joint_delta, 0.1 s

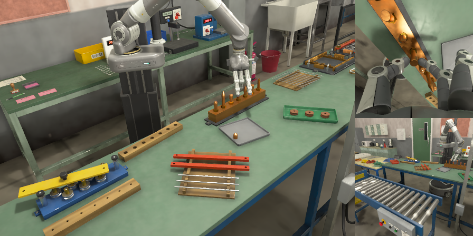R joints -64 48 21 96 -40 47 87, 174 568 144, 4 0 -100, 100 1 4, 20, tips 0 -23 175, 30 108 170, 0 21 178, -30 99 175. Torso joints 931. Base. Camera 1590 191 801, -87 2 -50, 7 99 -9

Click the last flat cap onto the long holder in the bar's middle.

R500500500500500500500502t500499500i500506495m500502500r500509494 B500500500
